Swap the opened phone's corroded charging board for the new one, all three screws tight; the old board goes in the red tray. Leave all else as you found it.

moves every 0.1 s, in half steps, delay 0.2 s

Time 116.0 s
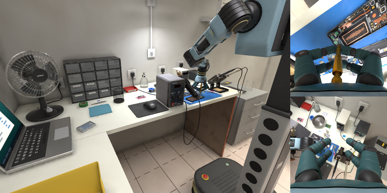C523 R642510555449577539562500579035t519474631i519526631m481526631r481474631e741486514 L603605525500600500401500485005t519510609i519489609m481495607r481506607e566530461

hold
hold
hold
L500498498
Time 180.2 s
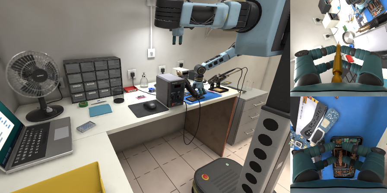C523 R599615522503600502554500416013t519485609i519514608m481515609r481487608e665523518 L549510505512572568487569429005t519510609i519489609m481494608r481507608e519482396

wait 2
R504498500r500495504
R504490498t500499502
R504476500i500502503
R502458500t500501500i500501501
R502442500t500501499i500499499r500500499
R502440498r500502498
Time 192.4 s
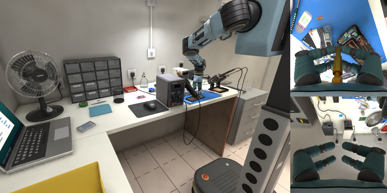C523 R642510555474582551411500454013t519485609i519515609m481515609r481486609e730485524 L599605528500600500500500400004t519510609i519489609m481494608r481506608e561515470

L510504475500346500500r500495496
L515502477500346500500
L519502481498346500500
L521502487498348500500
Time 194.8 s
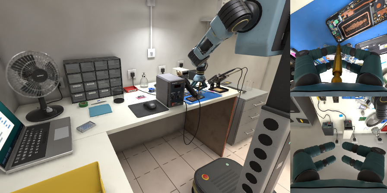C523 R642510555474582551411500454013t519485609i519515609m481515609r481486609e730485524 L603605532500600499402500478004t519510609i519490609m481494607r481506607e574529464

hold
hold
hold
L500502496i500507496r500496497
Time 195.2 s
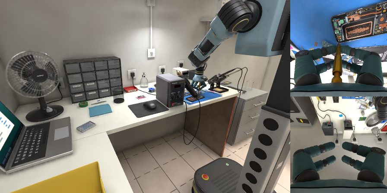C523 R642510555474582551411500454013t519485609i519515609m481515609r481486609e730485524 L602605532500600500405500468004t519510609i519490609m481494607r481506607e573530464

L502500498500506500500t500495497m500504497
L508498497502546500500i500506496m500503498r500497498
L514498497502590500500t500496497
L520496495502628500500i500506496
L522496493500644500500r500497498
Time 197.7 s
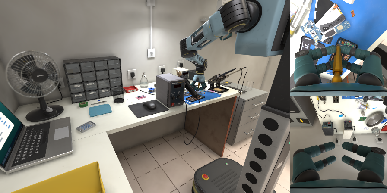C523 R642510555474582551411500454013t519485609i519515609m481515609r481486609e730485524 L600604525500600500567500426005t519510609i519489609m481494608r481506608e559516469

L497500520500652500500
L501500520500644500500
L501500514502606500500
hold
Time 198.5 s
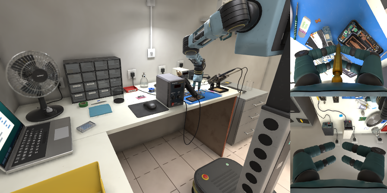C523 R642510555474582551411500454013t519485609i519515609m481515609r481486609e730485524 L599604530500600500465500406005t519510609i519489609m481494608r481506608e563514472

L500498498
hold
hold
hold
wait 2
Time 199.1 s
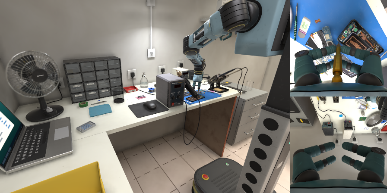C523 R642510555474582551411500454013t519485609i519515609m481515609r481486609e730485524 L599604530500600500465500406005t519510609i519489609m481494608r481506608e563514472

L501498492
L505498488
hold
L501502492
L500502496
hold
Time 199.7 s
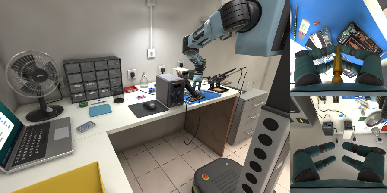C523 R642510555474582551411500454013t519485609i519515609m481515609r481486609e730485524 L600604529500600500465500406005t519510609i519489609m481494608r481506608e563514471

hold
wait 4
L500502498
L500504498
hold
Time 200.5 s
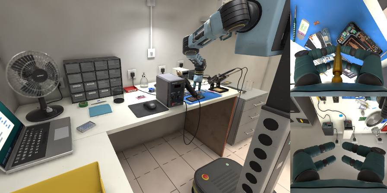C523 R642510555474582551411500454013t519485609i519515609m481515609r481486609e730485524 L600605529500600500465500406005t519510609i519489609m481494608r481506608e563514471

hold
hold
L497502490500454500500
L497502482500408500500t500495497i500508495m500505497r500496497
L498502476500370500500t500494496m500505496r500495496
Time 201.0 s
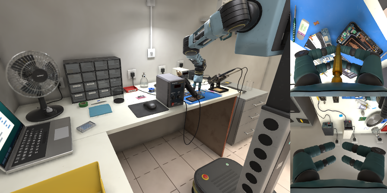C523 R642510555474582551411500454013t519485609i519515609m481515609r481486609e730485524 L600605529500600500465500406005t519510609i519489609m481494608r481506608e563515471

L500502474500354500500
L506502476500348500500i500508494m500505496
L509502477500346500500e493522484
L515502479500346500500
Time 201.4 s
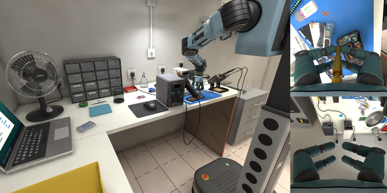C523 R642510555474582551411500454013t519485609i519515609m481515609r481486609e730485524 L600605526500600500520500402004t519510609i519489609m481494607r481506607e561515470

L517502483500348500500
L519502487500348502500
L521502491500348502500
L522502497500346500500
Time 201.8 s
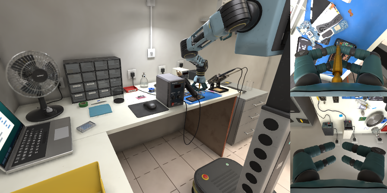C523 R642510555474582551411500454013t519485609i519515609m481515609r481486609e730485524 L602605523501600500591500458004t519510609i519489609m481494607r481506607e560519467

L522502501500346500500
L520502505500346500500
L519502509500346500500
L515502513500346500500
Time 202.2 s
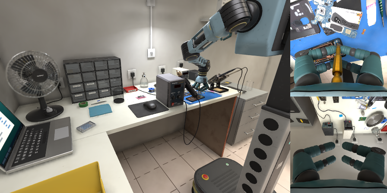C523 R642510555474582551411500454013t519485609i519515609m481515609r481486609e730485524 L605605523500600500596500529004t519510609i519489609m481494607r481506607e562521466

L511502515500346500500
L505502520500346500500
L501502520500346500500
L497502520500348500500
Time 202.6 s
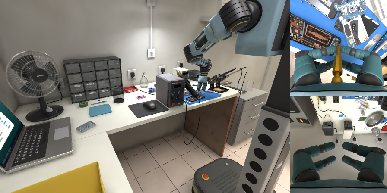C523 R642510555474582551411500454013t519485609i519515609m481515609r481486609e730485524 L608605525500600500543500590004t519510609i519489609m481494607r481506607e566524466

L493502518500348500500
L489502517500346500500e526514496
L485502515500346500500e522514493
L481502511500346500500
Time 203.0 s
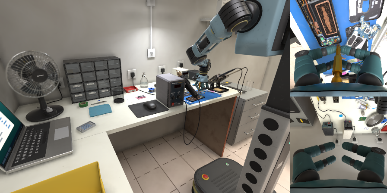C523 R642510555474582551411500454013t519485609i519515609m481515609r481486609e730485524 L608605529500600500453500588004t519510609i519489609m481494607r481506607e572526466

L478502507500346500500
L476502502500346500500
L476502498500354500500
L482502495500394500500
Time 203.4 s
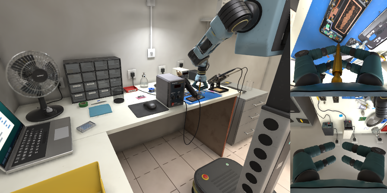C523 R642510555474582551411500454013t519485609i519515609m481515609r481486609e730485524 L606605531500600500406500534004t519510609i519489609m481494607r481506607e573528465

L490502497502438502500
hold
hold
hold
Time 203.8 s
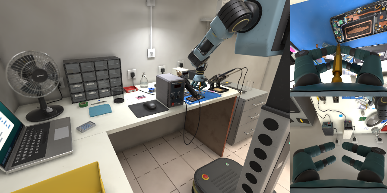C523 R642510555474582551411500454013t519485609i519515609m481515609r481486609e730485524 L603605531500600500405500469004t519510609i519489609m481494607r481506607e573530464

hold
L500498498
hold
hold
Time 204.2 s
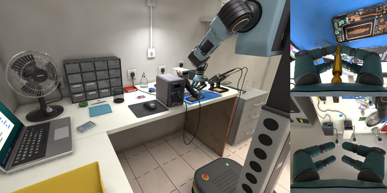C523 R642510555474582551411500454013t519485609i519515609m481515609r481486609e730485524 L603605531500600500405500467004t519510609i519489609m481494607r481506607e573530464

hold
L498502496500502500500t500497498i500505497m500503498r500497498
Lt500499500i500501500m500501500r500499500
Lt500502500i500498500m500498500r500502500
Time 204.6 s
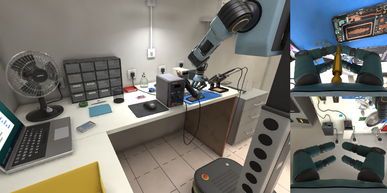C523 R642510555474582551411500454013t519485609i519515609m481515609r481486609e730485524 L603605531500600500405500467004t519510609i519489609m481494607r481506607e573530464

L500502498500510498500t500504500i500496500m500496500r500504500
L506504498500548498500t500505499i500496499m500496499r500504499
L514502497500592500500
L520502497500628500500t500501500i500500499m500495501r500504501
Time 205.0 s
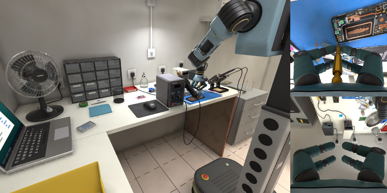C523 R642510555474582551411500454013t519485609i519515609m481515609r481486609e730485524 L603605531500600500404500470010t519512609i519486609m481492608r481508608e573530464

L522502493502644500500i500501500r500504501
L519502489500650500500
L517502483500652500500m500498501
L513502481500654500500r500501501
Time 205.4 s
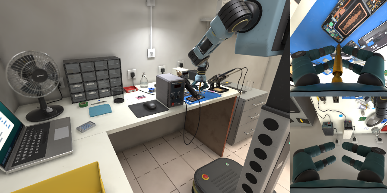C523 R642510555474582551411500454013t519485609i519515609m481515609r481486609e730485524 L606605531500600500410500544013t519514609i519485609m481487608r481513608e573527466

L511502477500654500500
L506502476500652498500
L502502474500652498500r500501500
L496502474500652498500
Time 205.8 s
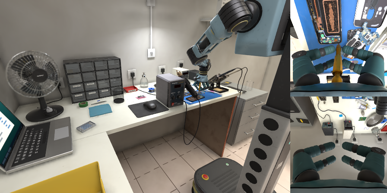C523 R642510555474582551411500454013t519485609i519515609m481515609r481486609e730485524 L608605529499600500462500593012t519514609i519486609m481486609r481514609e571526466

L492502474500652500500
L488502475500652500500
L482502477500654500500
L479502481498654498500
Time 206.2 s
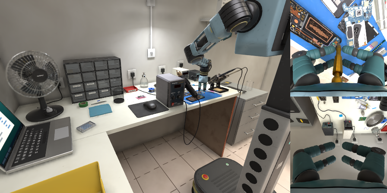C523 R642510555474582551411500454013t519485609i519515609m481515609r481486609e730485524 L608605525499600500543500591012t519514609i519486609m481486609r481515609e566524466

L477502485498654500500
L475502492498652500500e482486501
L474502496498652500500
L474502502498652500500
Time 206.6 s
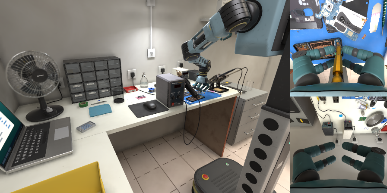C523 R642510555474582551411500454013t519485609i519515609m481515609r481486609e730485524 L605605522500600500596500529012t519514609i519486609m481486609r481515609e562521467

L474502506500652500500
L479502511500652500500
L481502515500652500500
L485502519498652500500
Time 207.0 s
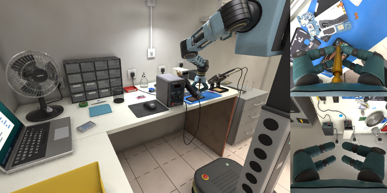C523 R642510555474582551411500454013t519485609i519515609m481515609r481486609e730485524 L601605523500600501581501441012t519514609i519486609m481486609r481515609e559518468

L489502521498652500500
L495502522498654500500
L499502520500646500500
L499502516500608500500
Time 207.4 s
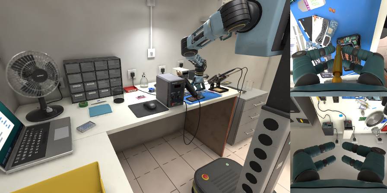C523 R642510555474582551411500454013t519485609i519515609m481515609r481486609e730485524 L599605527500600500511500401012t519514609i519486609m481486609r481515609e561515470

L501502508
hold
hold
hold
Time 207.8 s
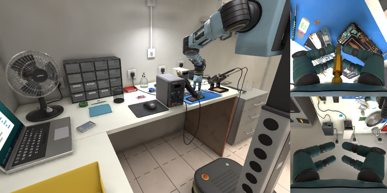C523 R642510555474582551411500454013t519485609i519515609m481515609r481486609e730485524 L600605529501600499466500406012t519514609i519486609m481486609r481515609e563514471

hold
Lt500495500i500505500m500505500r500495500
L500502496502498502500
Lt500495500i500505500m500505500r500495500
L500502496500496500500t500501500i500499500m500505500r500495500
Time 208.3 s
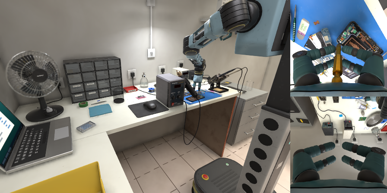C523 R642510555474582551411500454013t519485609i519515609m481515609r481486609e730485524 L600605529500600500465500406007t519511609i519488609m481489609r481512609e563514472

L498502496500496500500m500505500r500495500
L498502496500488500500t500501499i500499499m500505500r500495500
L497502488500452500500t500498499i500503499m500501499r500499499
L497502482500408500500t500496498i500506497m500503497r500497497
